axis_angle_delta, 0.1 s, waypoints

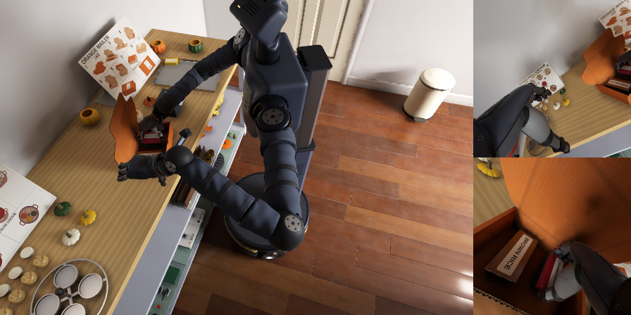R 540 -107 905, 0 0 -100, 99 -11 0, 75, tips 16 3 125, 21 93 126, 4 94 125, -13 93 121, -27 93 108. L 482 290 1187, 24 -11 -97, -88 39 -26, 96, tips 15 12 123, 21 -106 124, 4 -107 125, -12 -107 122, -28 -104 102. Base. Camera 250 818 1951, -6 -59 -81, -99 14 -3

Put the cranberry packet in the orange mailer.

right position: 0.0 0.0 -0.6; rotation: 0.06 -0.92 -0.39 0.1; gripper: 6.0; thumb: 0.0 1.9 0.0; index: 0.0 -1.0 0.1; middle: 0.0 -0.4 -0.1; ring: 0.1 -0.4 0.0; little: 0.0 0.1 0.0
left position: 0.0 0.0 0.0; rotation: -0.51 0.08 -0.85 0.6; thumb: 0.0 0.0 0.0; index: 0.0 -0.1 0.0; middle: 0.0 0.0 0.0; ring: 0.0 -0.1 -0.1; little: 0.0 0.0 0.0
base: 0.0 0.0 0.1
